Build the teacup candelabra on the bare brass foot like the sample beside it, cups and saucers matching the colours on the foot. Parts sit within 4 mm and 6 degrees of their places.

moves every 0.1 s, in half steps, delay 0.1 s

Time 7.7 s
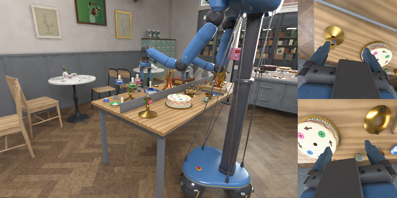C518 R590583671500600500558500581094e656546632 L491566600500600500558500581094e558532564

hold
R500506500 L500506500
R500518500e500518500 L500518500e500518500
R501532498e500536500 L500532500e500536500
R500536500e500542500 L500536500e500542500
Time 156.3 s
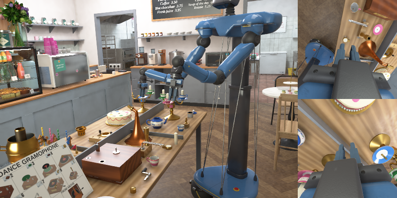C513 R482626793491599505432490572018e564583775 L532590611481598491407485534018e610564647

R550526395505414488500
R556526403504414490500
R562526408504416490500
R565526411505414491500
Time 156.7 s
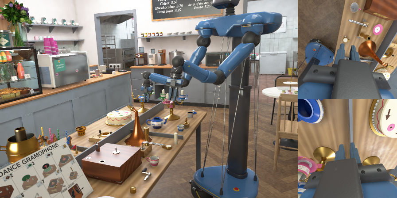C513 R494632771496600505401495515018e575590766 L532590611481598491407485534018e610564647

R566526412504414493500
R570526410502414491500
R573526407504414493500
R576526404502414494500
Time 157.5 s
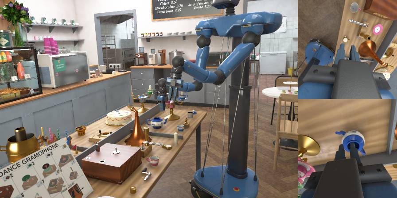C513 R528643730498600509459507409018e600597759 L532590611481598491407485534018e610564647

R595524413502422494500
R595522421502426494500
R590522433504432495500
R576520447503442497500
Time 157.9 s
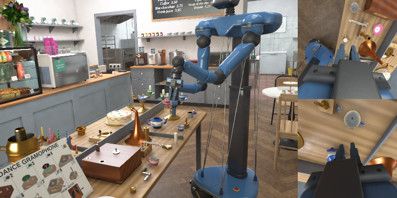C513 R548648714496599511515511402018e609598762 L532590611481598491407485534018e609564647

R562522459501452496500
R546536469501468496500
R531548479500482497500
R516550490
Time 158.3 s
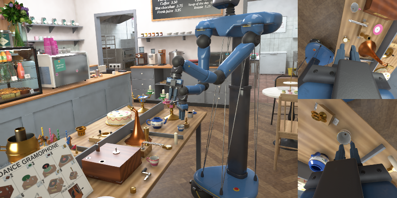C513 R559656707495599511540512409018e611598763 L532590611481598491407485534018e610564647

R505546497
R501528498500500500500
hold
hold
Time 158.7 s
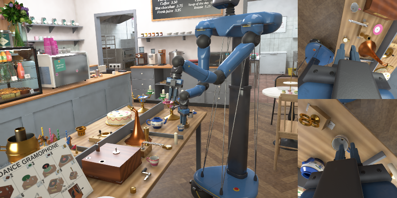C513 R560662706495599511541512410018e611598763 L532590611481598491407485534018e610564647

hold
R497510503500502500500
R496520505
R496528505500502500500
R497532503
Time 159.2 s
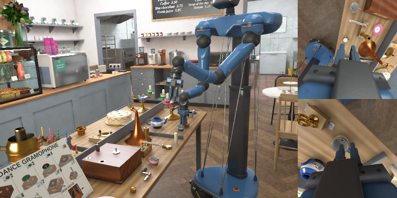C513 R559665707495599511540512409018e611598763 L532590611481598491407485534018e610564647

R497530503
R497526503
R500516503
R502504501
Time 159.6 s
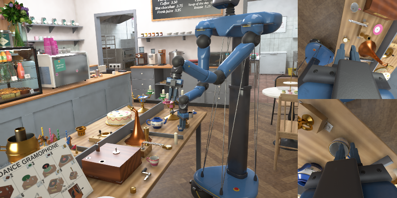C513 R559672707496599511540512409018e610598762 L532590611481598491407485534018e610564647

hold
R500498500500500500488
hold
R500500500
hold
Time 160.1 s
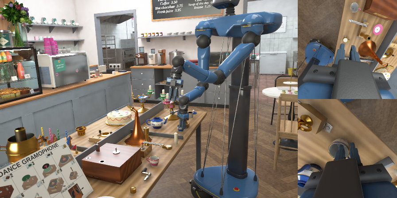C513 R559672707495599511540512409017e610598762 L532590611481598491407485534018e610564647

hold
hold
hold
hold
R500482500
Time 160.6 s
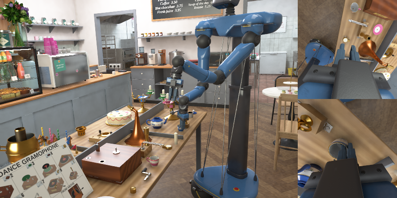C513 R559672707495599511540512409007e610598762 L532590611481598491407485534018e610564647

R500466500
R500460500
R502460501
R500448500
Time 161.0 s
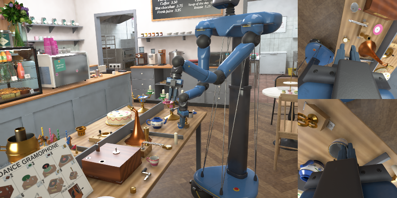C513 R559664707495599511540512409007e611598763 L532590611481598491407485534018e610564647

R497438500500502500500
R485440502499512502500
R468446506497526503500
R444454512495548503500
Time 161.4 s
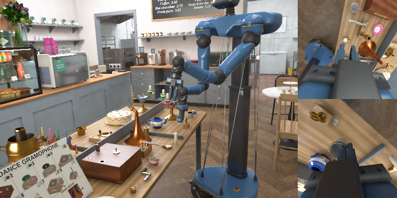C513 R555651708495599510530511405007e610598762 L532590611481598491407485534018e610564647

R425462519495566503500
R414466523495578503500
R413470527495582506500
R414474534496584505500
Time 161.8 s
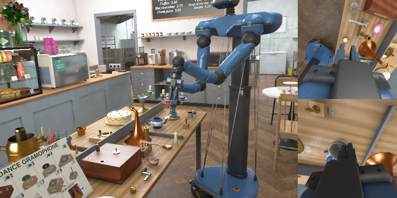C513 R538643713497600507475506403007e602597757 L531590611481598491407485534018e610564647

R416474538496584505500
R421476542496584505500
R424478545495584503500
R427478550495584503500
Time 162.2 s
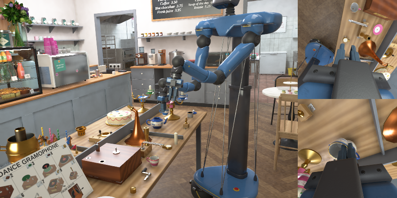C513 R520638722499600504422502438007e590594754 L532590611481598491407485534018e610564647

R430478556497584503500
R435480560497584503500
R438480562497584503500
R442480566497584503500
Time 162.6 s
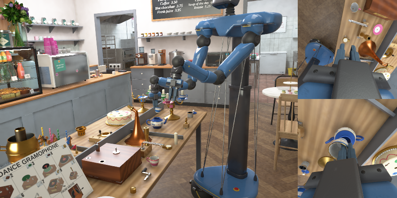C513 R505634734500600502400500497007e580591755 L531590611481598491407485534018e610564647

R447480570497586503500
R450480573497586503500
R456480575497584503500
R460482579497584503500
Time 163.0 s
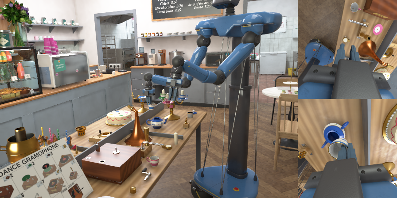C513 R493630750498600500419499558007e572588760 L532590611481598491407485534018e610564647

R463482582497584503500
R467482583499584502500
R470482586499584502500
R476482588497584503500
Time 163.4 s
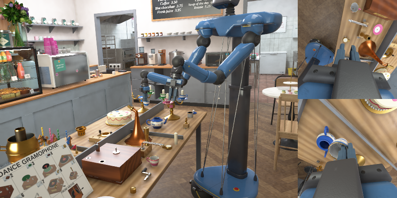C513 R485626769497600500470499595007e565585766 L532590611481598491407485534018e610564647

R482484588497584503500
R486482589497584503500
R491484590497584503500
R494484593499584504500
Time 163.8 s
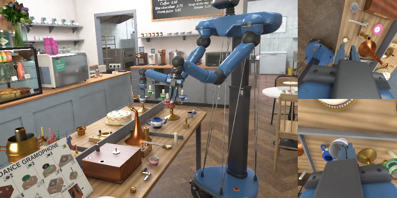C513 R482623788495600500533502594007e562582774 L532590611481598491407485534018e610564647

R498486594499584504500
R504484593496586505500
R509484593496584505500
R513486594498584506500
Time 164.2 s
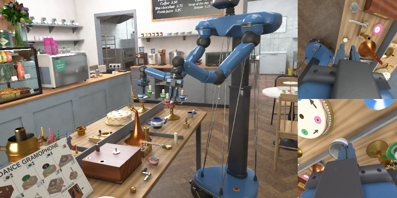C513 R482620809493600502583505555007e560579783 L531590611481598491407485534018e610564647

R516486594498584506500
R520486592498584506500
R523486589498584506500
R526486586498580506500
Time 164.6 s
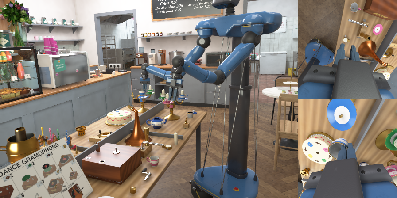C513 R486617829490599505599510494007e561577791 L532590611481598491407485534018e610564647

R527488579498572506500
R521492558498554506500
R514494539499536504500
R507496519499518502500
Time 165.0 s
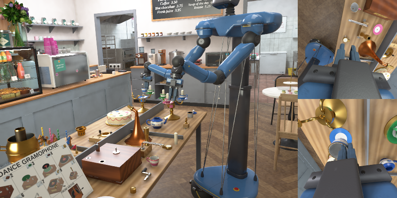C513 R490615843489599507588513454007e562576797 L532590611481598491407485534018e610564647

hold
hold
hold
hold
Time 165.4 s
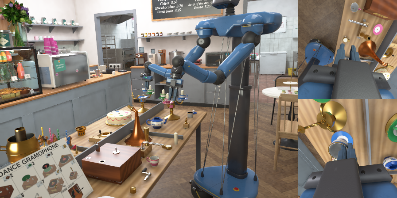C513 R491615843490599507587513452007e562575797 L531590611481598491407485534018e610564647

R488500492503500500500
R476504487
R475510486500498500500
R478514489500498500500
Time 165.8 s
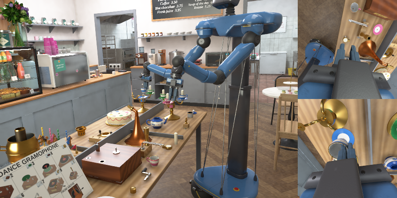C513 R487617841490599508587513452007e560574797 L532590611481598491407485534018e610564647

R487518494
R497520497
R500518500
R500514500
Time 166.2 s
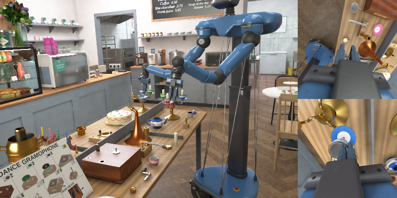C513 R485621840490599508587513453007e559574796 L531590611481598491407485534018e610564647

R500510500
R503510500
hold
hold
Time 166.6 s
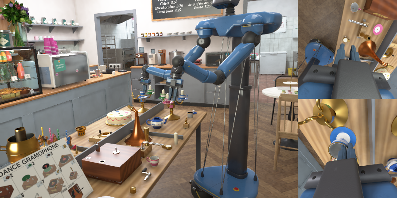C513 R485623840490599508587513453007e560574796 L531590611481598491407485534018e610564647

hold
R500512500
R500526500
R500532500
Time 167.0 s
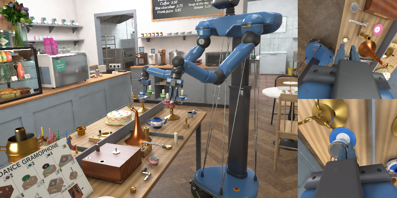C513 R485626840490599508587513453007e560574796 L532590611481598491407485534018e610564647

R500528500500500500509
R500516500
R500504500
hold
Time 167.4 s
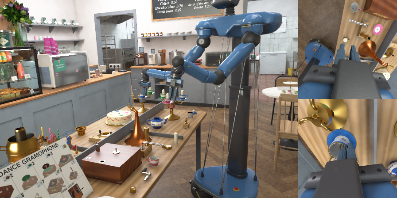C513 R485630841490599508587513453010e560574796 L532590611481598491407485534018e610564647

hold
R502500501
hold
hold
hold
